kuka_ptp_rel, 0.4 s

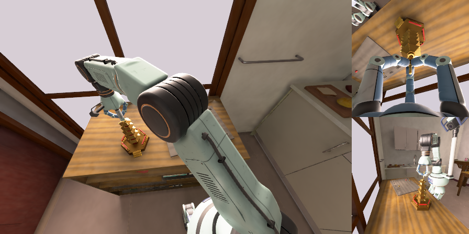R joints -45 40 58 -4 78 15, 448 432 270, 0 -1 -100, 87 50 -1, 5, tips 0 -11 131, 9 5 131, -9 4 132. Torso joints 307. Base. Head -6 50. Camera 46 202 715, 64 -7 -77, -11 -99 0

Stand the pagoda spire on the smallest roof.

PTP_REL {A1 0.13, A2 0.08, A3 0.29, A4 0.01, A5 -0.38, A6 -0.10}
GRIP(0.0)
